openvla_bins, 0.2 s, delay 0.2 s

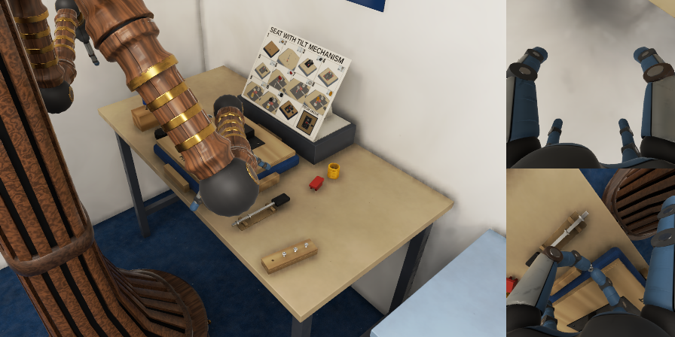R -63 64 1342, 1 78 62, -65 -47 60, 8, tips 0 -14 163, 143 0 160, 0 14 163, -143 0 160. L -670 -539 1784, -12 6 99, 28 96 -3, 195, tips 0 110 179, 110 0 179, 0 -110 179, -110 0 179. Base. Camera 1772, -2 -78 -62

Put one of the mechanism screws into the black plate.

111 104 151 127 125 127 8 128 128 128 128 128 128 128 128 128 128 128 128 128 128 128 128 128 128 255 128 128 128 128 128 128 128 128 128 128 128 128 128 128 128
